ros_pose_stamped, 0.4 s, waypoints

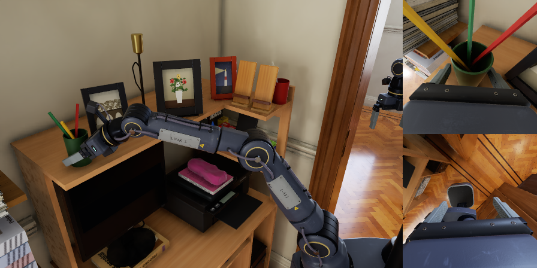R 420 -200 505, 0 0 -100, 0 -100 0, 110. L 202 883 580, 24 82 -53, 96 -28 0, 88. Camera -558 597 1034, 88 -7 -48, -9 -100 -1
right_pose: {position: {x: 0.4200, y: -0.2002, z: 0.5054}, orientation: {x: 1.000, y: 0.000, z: -0.001, w: 0.000}}
right_gripper: {position: 0.1100}
left_pose: {position: {x: 0.2023, y: 0.8828, z: 0.5802}, orientation: {x: -0.700, y: -0.522, z: -0.390, w: 0.292}}
left_gripper: {position: 0.0879}

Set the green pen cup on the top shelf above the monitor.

right_pose: {position: {x: 0.4200, y: -0.2001, z: 0.5055}, orientation: {x: 1.000, y: 0.000, z: -0.001, w: 0.000}}
left_pose: {position: {x: 0.1905, y: 0.8417, z: 0.5883}, orientation: {x: -0.700, y: -0.522, z: -0.390, w: 0.292}}
